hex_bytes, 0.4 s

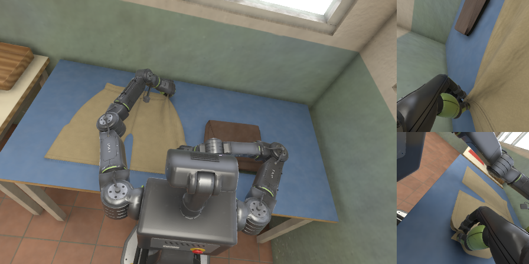R 93 934 466, 1 100 0, -97 1 24, 0, tips 15 41 124, 19 57 125, 6 55 126, -13 50 121, -28 52 109. L 10 950 897, 6 89 44, -100 5 3, 0, tips 16 -38 125, 21 -54 127, 2 -50 126, -12 -47 122, -28 -49 109. Base. Camera 983, 15 81 57, 98 -18 0

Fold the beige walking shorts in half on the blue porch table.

8248FA54D8017FF81EFFF80080080080080080080080080080080080080080080076886B6C78137A47F0FFF8017F2800800800800800800800800800800800800800800800800
